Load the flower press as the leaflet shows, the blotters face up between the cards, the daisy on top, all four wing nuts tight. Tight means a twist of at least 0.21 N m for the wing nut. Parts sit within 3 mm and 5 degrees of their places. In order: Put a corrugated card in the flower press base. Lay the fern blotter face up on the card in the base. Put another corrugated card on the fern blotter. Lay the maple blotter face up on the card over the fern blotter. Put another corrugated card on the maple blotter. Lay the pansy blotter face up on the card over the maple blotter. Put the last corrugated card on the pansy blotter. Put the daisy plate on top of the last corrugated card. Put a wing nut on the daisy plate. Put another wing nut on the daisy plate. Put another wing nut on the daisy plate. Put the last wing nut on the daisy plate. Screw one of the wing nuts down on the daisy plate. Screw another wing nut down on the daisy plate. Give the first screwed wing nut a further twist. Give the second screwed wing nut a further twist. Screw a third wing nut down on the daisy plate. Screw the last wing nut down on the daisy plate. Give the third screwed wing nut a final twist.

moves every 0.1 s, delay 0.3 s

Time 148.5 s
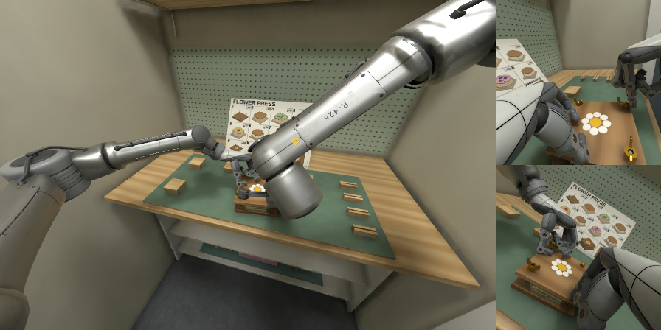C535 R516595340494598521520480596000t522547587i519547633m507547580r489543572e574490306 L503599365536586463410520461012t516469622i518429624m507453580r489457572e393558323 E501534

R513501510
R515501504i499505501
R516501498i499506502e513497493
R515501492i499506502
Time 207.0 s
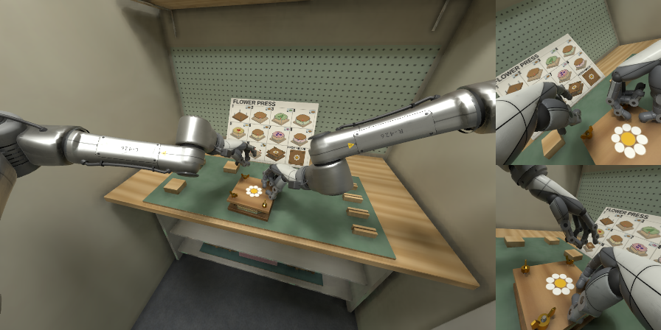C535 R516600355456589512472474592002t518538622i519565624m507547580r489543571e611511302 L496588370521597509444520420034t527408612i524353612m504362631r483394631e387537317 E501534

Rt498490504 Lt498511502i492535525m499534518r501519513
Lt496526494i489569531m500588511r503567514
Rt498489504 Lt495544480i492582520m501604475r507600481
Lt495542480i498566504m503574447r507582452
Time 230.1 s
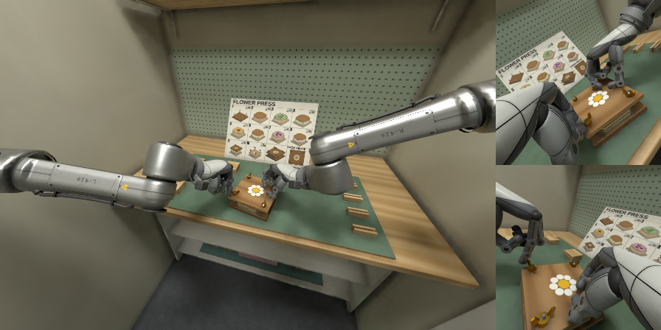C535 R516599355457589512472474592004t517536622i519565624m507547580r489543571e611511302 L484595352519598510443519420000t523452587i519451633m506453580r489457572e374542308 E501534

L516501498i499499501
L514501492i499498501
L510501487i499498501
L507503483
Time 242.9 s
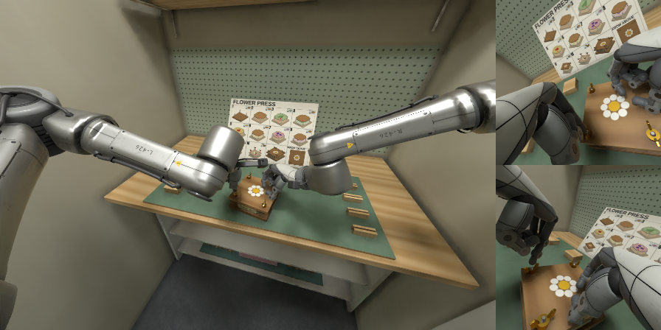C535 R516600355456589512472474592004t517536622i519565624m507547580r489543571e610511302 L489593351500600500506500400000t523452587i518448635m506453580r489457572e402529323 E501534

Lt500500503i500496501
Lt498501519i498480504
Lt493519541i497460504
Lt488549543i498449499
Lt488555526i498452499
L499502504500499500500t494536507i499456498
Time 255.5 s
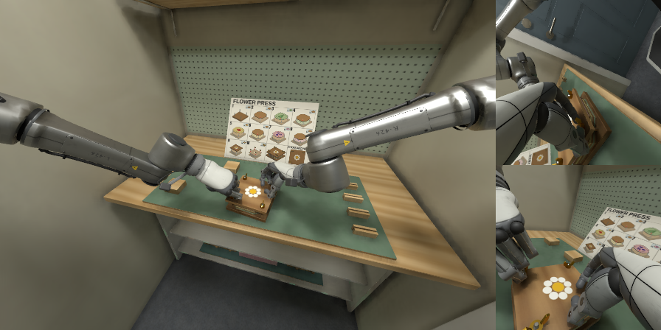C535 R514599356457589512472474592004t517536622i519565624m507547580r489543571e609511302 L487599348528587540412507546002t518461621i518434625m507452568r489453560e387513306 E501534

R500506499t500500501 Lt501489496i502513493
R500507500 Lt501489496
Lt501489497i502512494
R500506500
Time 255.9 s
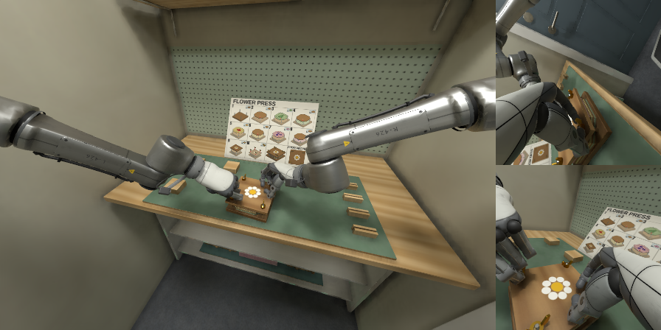C535 R514600356457589512472474592002t518538622i519565624m507547580r489543571e609511303 L487599347527587541410508543002t518461621i518434625m507452568r489453560e386513306 E501534

hold
Rt500497502
R500507500
R500508500 Lt501490496i502511494
R500509500t499496503 L501501497500502500500
R499510501 L501501497500505500500i502510495
Rt499495503 L501501497499507500500t502489496i502511494
L501501497499509500500
Rt499494503 L501501497500510500500
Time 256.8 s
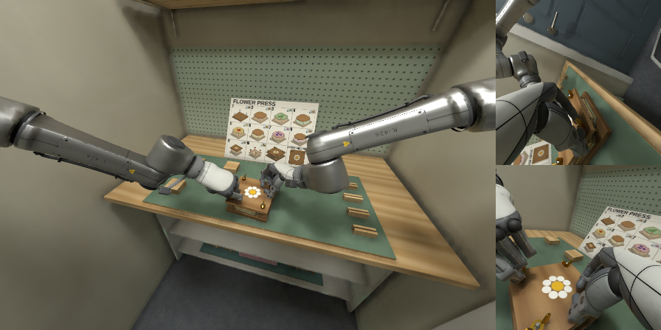C535 R514600356457589512472474592002t518538621i519565624m507547580r489543571e609511303 L487599347528587541411508545002t518461621i518434625m507452568r489453560e386513307 E501534

L502500497500509500500t502488496i503514493
Rt499494504 L502500497499507500500t502487496i503516492
Rt499493504 Lt501487497i504518490
Lt501487497
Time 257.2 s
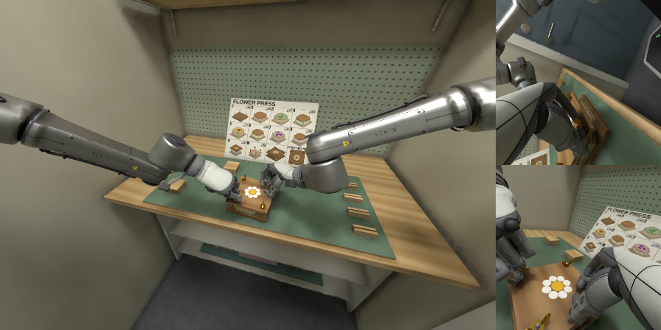C535 R514600356457590511472475593002t518538621i519565624m507547580r489543571e609511303 L487599347532587537416508554003t518461621i518432626m507452568r489453560e388513308 E501534

Lt501488497
Rt499493505 Lt501488497
Rt498492505 L500501500500500500500t501488497
Lt501488497
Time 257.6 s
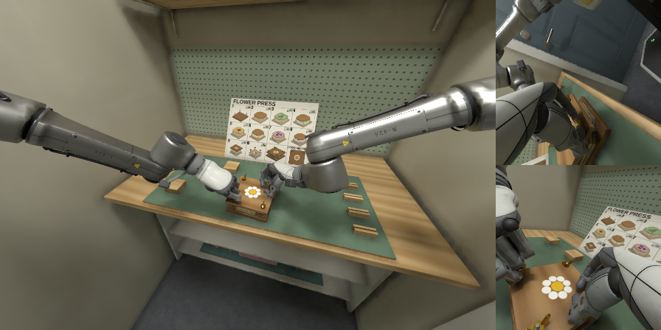C535 R514600356457590511472475593003t518537621i519565624m507547580r489543571e609511303 L487599347533587536418508556003t518461621i518432626m507452568r489453560e388513308 E501534

Lt501488497
Rt498491505 Lt501489497
L500501500500500500500t501489497
Lt501489497
Rt498490505 Lt501489497
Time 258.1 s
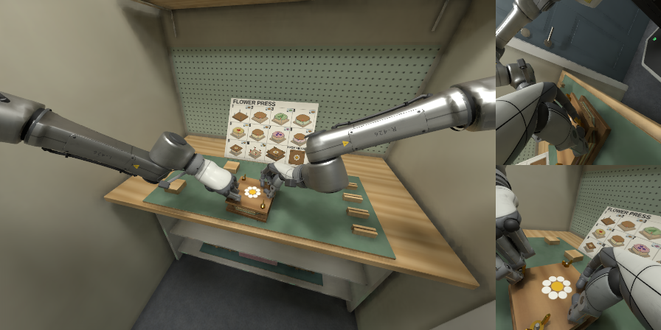C535 R514600357457590511472475592002t518538622i519565624m507547580r489543571e609511303 L487599347533587536417508555002t518460621i518431626m507452568r489453560e388513308 E501534

Lt501489497
Rt498489505 L500501500500500500500t501489497
Lt501489497
Lt501489497
Lt501490497
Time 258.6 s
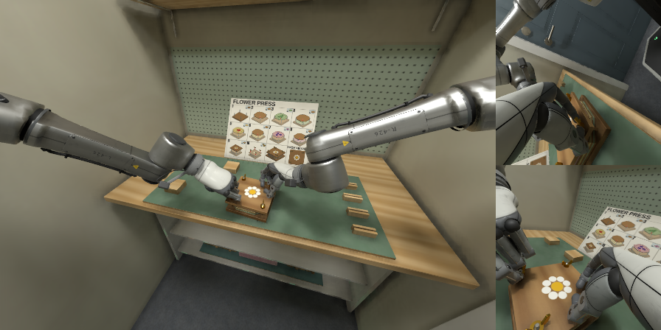C535 R514600357457589512472474592002t518538622i519565624m507547580r489543571e609511303 L487599348532587536416508554002t518459621i518431626m507452568r489453560e387513308 E501534

Rt498488505 Lt501492497i503515492
L502501498500502500500t500497499i501506497
L503500496500499500500t500501500i500499500
Rt498488504 L503497495500489500500
L503493496500480500500
Rt498488504 L502489498501478500500
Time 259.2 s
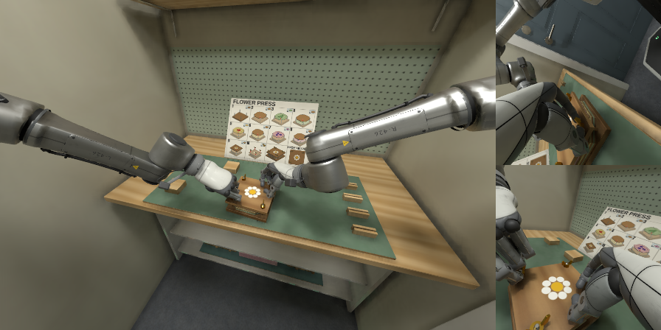C535 R514600357457590512472474592003t517537622i519565624m507547580r489543571e609511303 L487599347531588537415508552003t518461621i518431626m507452568r489453560e387513307 E501534

L501488500501478500500t500499500i500502499m500501503r500501503
Rt498487505 L502490505500474500500t500501501i501504498m500501507r500503506
L504494509500469500500t500502501m500502508r500503507
L506498513497464500500i501503499m500500507r500502507
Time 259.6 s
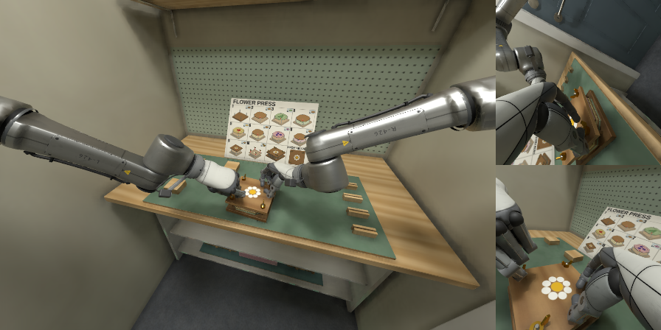C535 R514600357457590512472474592003t517537622i519565624m507547580r489543571e609511303 L488595347518587545403508523003t518460621i518430626m507452569r489453561e384511304 E501534

L507499516493461499500t500502501i500502499m500500505r500501505
L508499517487460497500
L507500517482459493500m500500502r500500502e536481511
L506500518482459490500e530487509
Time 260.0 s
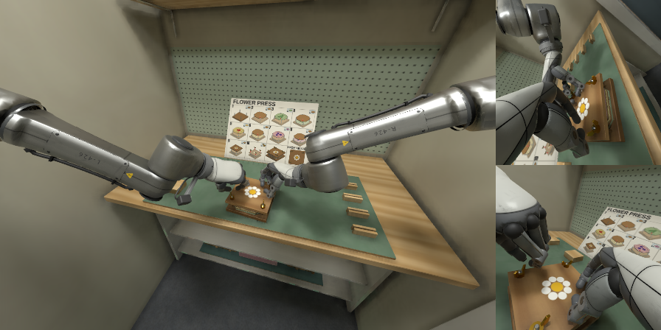C535 R514600357457590512472474592003t517537622i519565624m507547580r489543571e609511303 L489593352495590542405508471002t518462622i519435624m507453578r489457569e392508308 E501534

Rt498486505 L505500518483460488500e523493508
L505500518487459487500e520497508
L505500517492459489500e522499510
L505501517497460493500e530497511
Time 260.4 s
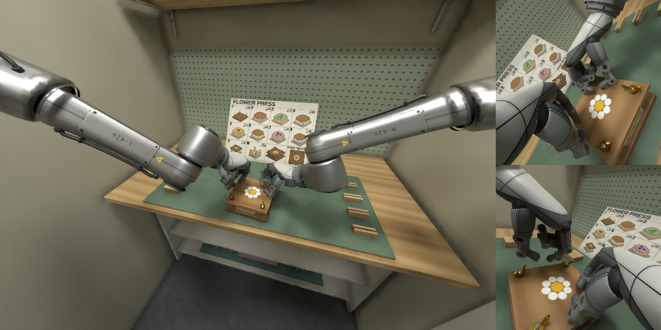C535 R514600357457590512472474592003t517537622i519565624m507547580r489543571e608511303 L491594358492599510440503420002t517463622i518435624m507453580r489457571e404502312 E501534

L506501516500460498500e541494511
L507500516501460500500e549493510
L508500516501461501500e550495509
Rt497486505 L506502512501469501500e541499507
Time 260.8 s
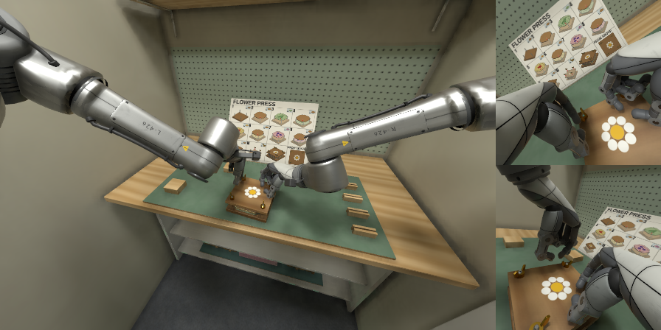C535 R514600357457590512472474592003t517537622i519565624m507547580r489543571e609511303 L494593365501600500496500400002t517463622i518435624m507453580r489457571e417501316 E501534

L504505508501478500500e528502505
L502510505501489500500e516505505
L501516502500499500500e506508506
L500514500500510501500
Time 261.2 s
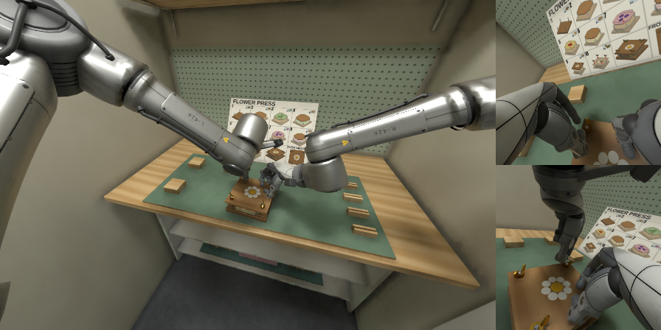C535 R514599357457589512472474592003t517537622i519565624m507547580r489543571e608511303 L496594370501600501541501409002t517463622i518435624m507453580r489457571e433500319 E501534

L499509500500519501500
L499505501500526500500
Rt497485505 L499503500500530500500i500501500e469505497
L500502500500532500500
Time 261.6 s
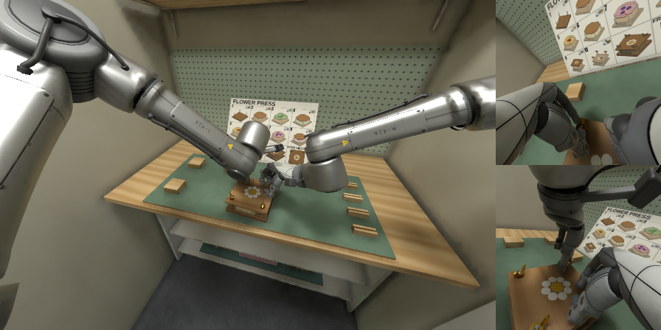C535 R514599357457589512472474592003t517537622i519565624m507547580r489543571e608511303 L497599371500600501530501405002t517463622i518435624m507453580r489457571e431503320 E501534

L500502500500532500500
L500502500500532500500e474506496
L500502500501532502500i500502500
L501501499505532507500
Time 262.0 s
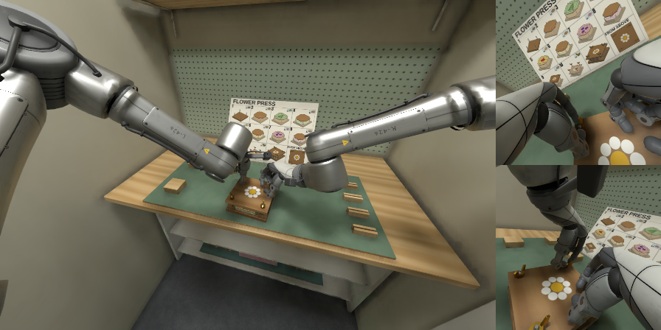C535 R514599357457589512472474592004t517536622i519565624m507547580r489543571e608511303 L497599371499600501484501401003t517463622i518434624m507453580r489457571e418506319 E501534

L501501499510532511500i500503499
L502501498512532511500e494500498
L501502498514532510500i501503499
L500502498515532508500
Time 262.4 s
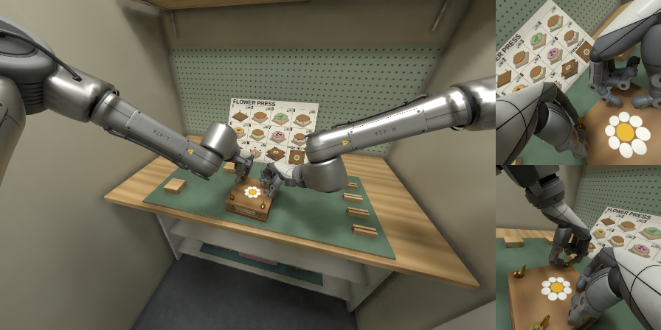C535 R514600357457589512472474592004t517536622i519565624m507547580r489543571e608511303 L496599371491599512439504421003t517463622i518434624m507453580r489457571e413507318 E501534

L500502498515532506500i501503499
L499502498513532503500
L498502499510533501500
L498502500506532500500
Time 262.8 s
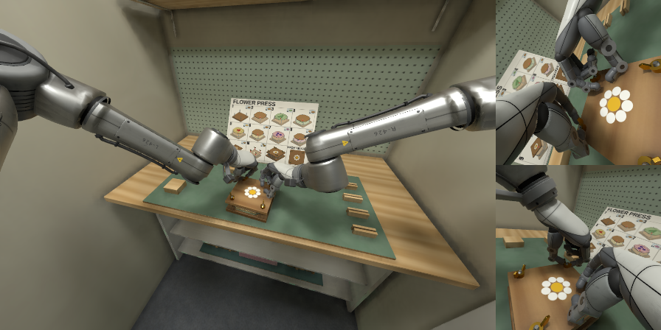C535 R514600357457589512472474592004t517536622i519565624m507547580r489543571e608511303 L497599372490592539409507460003t517463622i519435624m507453580r489457571e406511318 E501534

L498502500501531500500
L498502501499531499500i500503498
L499501501499532499500e506504505
L499501501499532500500
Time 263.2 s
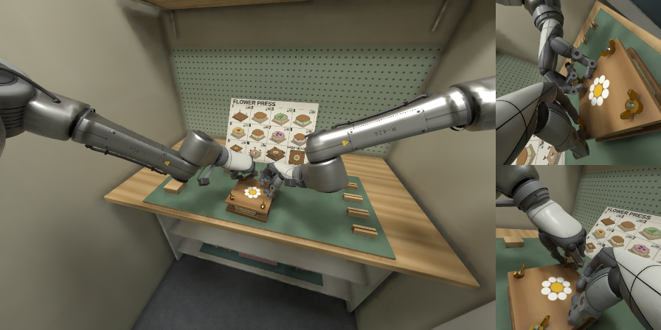C535 R514600357457590512472474592004t517536622i519565624m507547580r489543571e609511303 L497599371511587548401508508003t517463622i519435624m507453580r489457571e399515316 E501534

L499501502499531500500
L499501502499531500500
L500501502499531500500t500498500
L501501502499532500500t500499500i501506497
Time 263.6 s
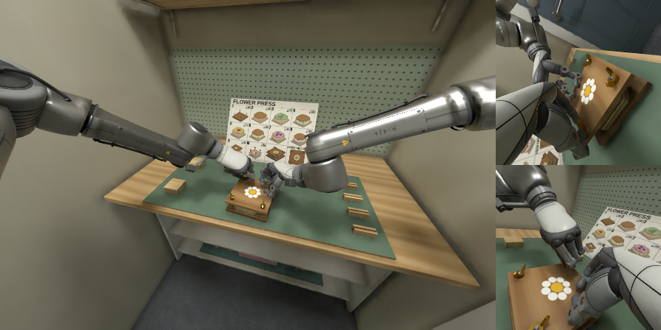C535 R514600357457589512472474592004t517536622i519565624m507547580r489543571e608511303 L497599371532587537416508553004t517464622i518434624m507453580r489457571e403517319 E501534

L502501503500532500500t500495499i501509496r500500499
L504501504500528500500t501492498i502511496m500500497r500500497
L505501503499524500500t501488496i502514494e530520515
L505501502499515501500t501488497i503514494m500500496r500500497e520516510
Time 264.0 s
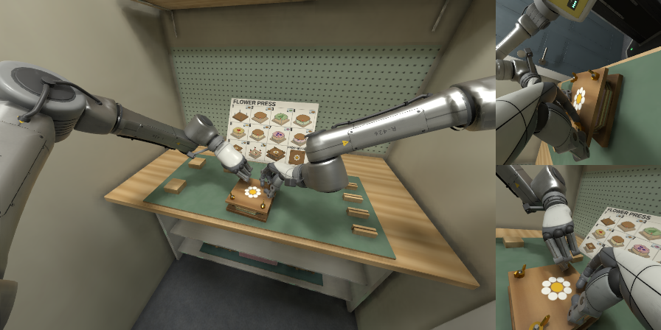C535 R514600357457590512472474592004t517536622i519565624m507547580r489543571e609511303 L497599371546587518450508586008t517466622i518432625m507453580r489457571e413523326 E501534

L505501501500506501500t501489497i502512494m500500497r500500497
Lt500502502i499493504m500500502r500500503
Li498490505m499499504
hold
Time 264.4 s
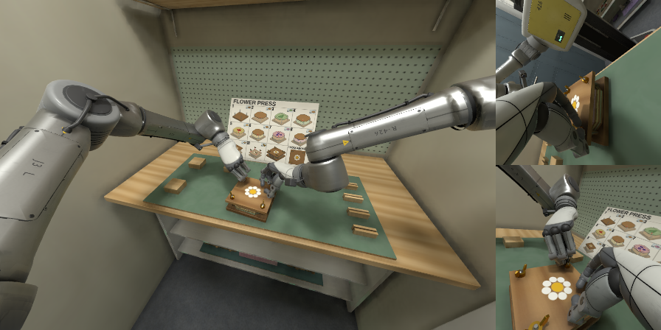C535 R515599357457590512472475592004t517536622i519565624m507547580r489543571e609511303 L497599371548587507471508595000t518461621i521445619m507453575r489457567e420529329 E501534

L506501500t499502502m500500502
hold
L505500500500502500500t500501503m500500501
L505497500499504499500
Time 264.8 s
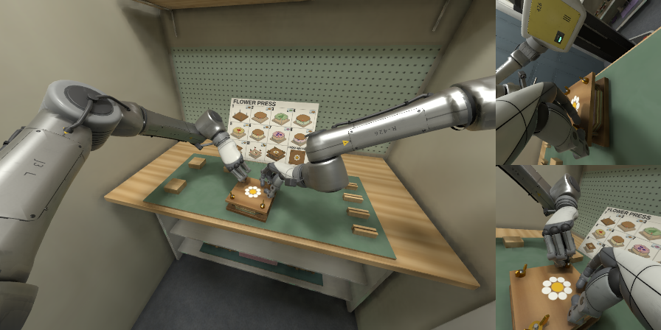C535 R514599357457590512472474592004t517536622i519565624m507547580r489543571e609511303 L497599371548587507472508595003t518463621i519436624m507453579r489457571e421529329 E501534

L505493501499501499500
L504489500500496500500t500501501
Rt497486506 L504488500501486500500
L505491501501475500500
L504497501500467500500t500500499
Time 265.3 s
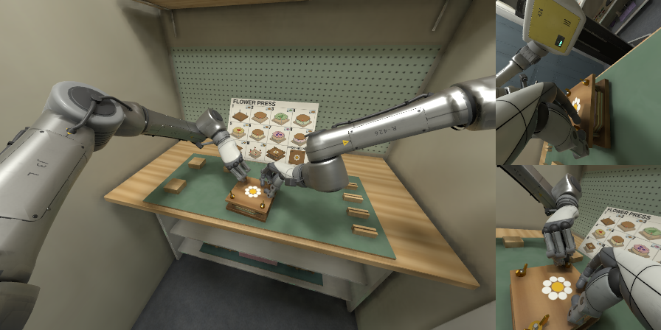C535 R514599357457590512472475592004t517536622i519565624m507547580r489543571e609511303 L496597370549587505473510596003t517463624i519435624m507453580r489457571e420528329 E501534

R500512499t497485505 L503499501500462499500t500499499e467481481
L504500501500460499500t500499499
L504500500500460499500
L503500500500467499500
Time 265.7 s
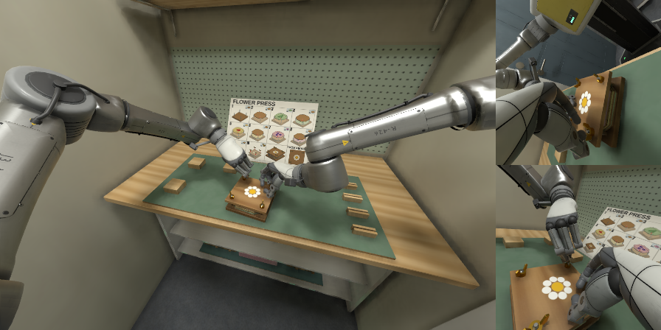C535 R514599357457589512472474592003t517537623i519565624m507547580r489543571e609511303 L498594371542588523439508579004t517464623i519435624m507453580r489457571e408520323 E501534

Rt497484504 L501500501500476499500
L501500501501486499500
hold
hold
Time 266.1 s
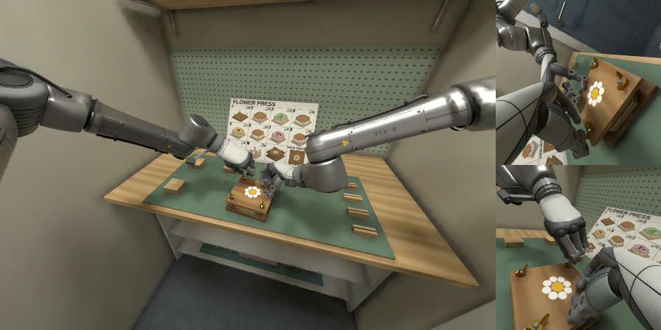C535 R514600357457589512472474592003t517537623i519565624m507547580r489543571e609511303 L498594372526588541408508539003t517463623i519435624m507453580r489457571e401515317 E501534

hold
L500503501499501500500
L500506501499503500500
L500509501
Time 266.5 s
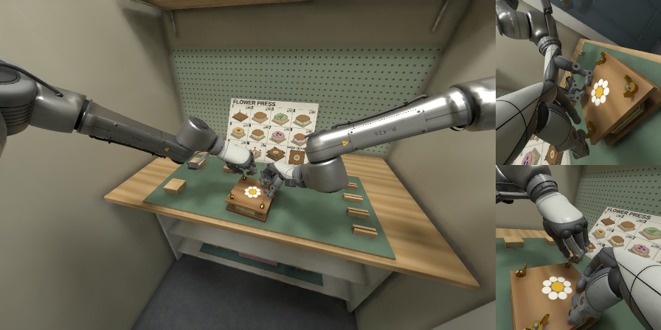C535 R514600357457589512472474592003t517537622i519565624m507547580r489543571e609511303 L498594372523587544406509532003t517463623i519435624m507453580r489457571e400515317 E501534

L499511501500500500500
Rt497484505 L499510501500503500500
L500511500500507500500
L500508501500507500500
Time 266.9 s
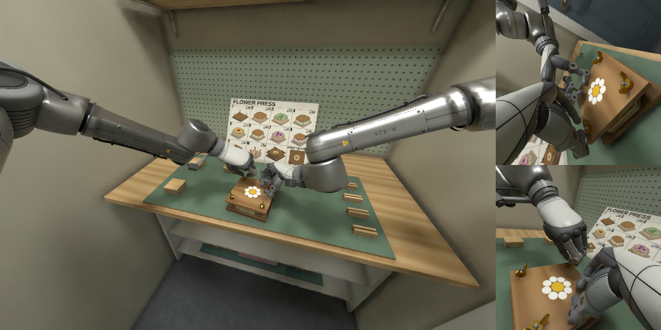C535 R514600357457590512472474592003t517537622i519565624m507547580r489543571e609511303 L498597373524587543406509534002t518462622i519435624m507453580r489457571e400517318 E501534

L500506502499506500500
L501505502499504500500t499503503
L501505502
Lt499504503
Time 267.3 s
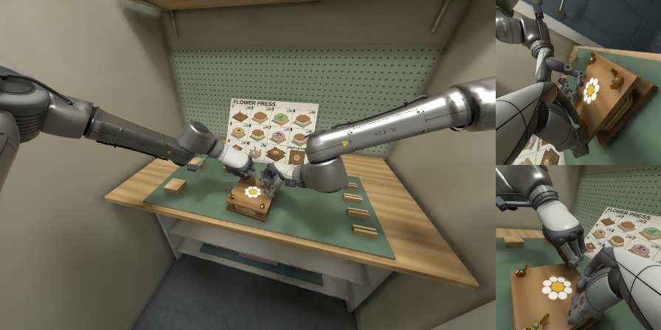C535 R514600357457590512472474592003t517537622i519565624m507547580r489543571e609511303 L498598373528587540410509543001t518461621i519435624m507453580r489457571e401519319 E501534

Lt499504503i500501499
Lt499507503i500499499
L501504502500497501500t498508504
Rt497483505 L501502502500494501500i499499500
L501502502500487500500t498509504
L501502502500482500500
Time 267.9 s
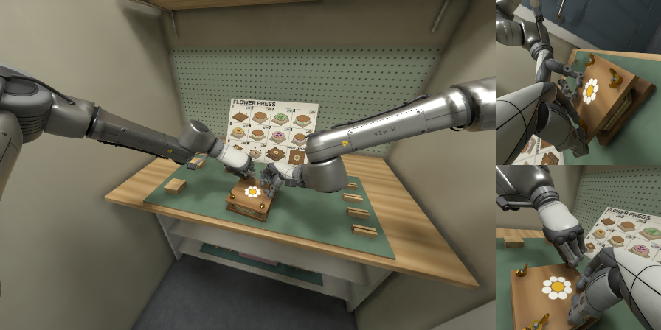C535 R514600357457590512472474592003t517537622i519565624m507547580r489543571e609511304 L498598373528587540410509543002t518461621i519434623m507453580r489457571e401519319 E501534

L500503502500485500500t498509504
L500504501500491500500t500501500
L500503500t501496498
L501503499
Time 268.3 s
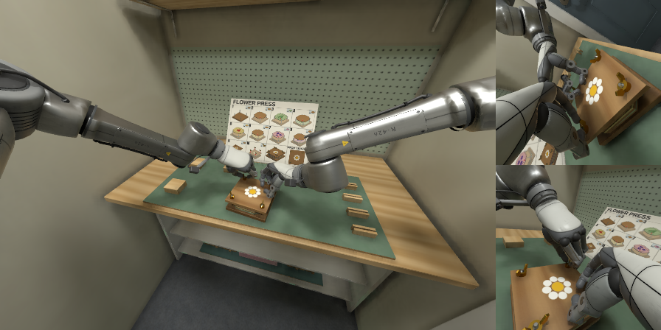C535 R514600357457589512472474592004t517536622i519565624m507547580r489543571e609511303 L498598373519588544404508525009t516469624i518434624m507453580r489457571e400517318 E501534

Lt501497498
hold
hold
hold
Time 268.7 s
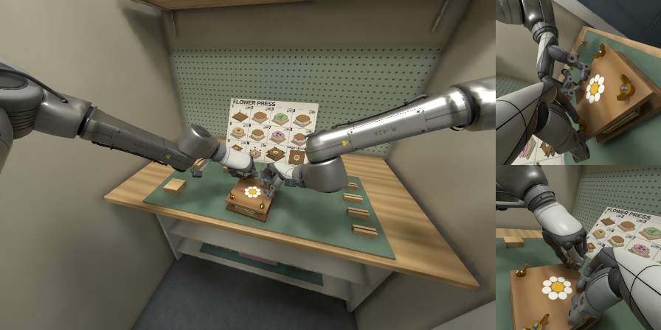C535 R514600357457589512472474592004t517536622i519565624m507547580r489543571e609511303 L498599373517588545402508520007t517466623i518434624m507453580r489457571e400517318 E501534

L499501500500505500500t500497500i500503500
L499501500501510499500t501496500i501505500
L499502500500511499500t501496500
L499502501500512500500t500499500i500502499
L500501501500515500500t500497499i501505497m500500498r500500498
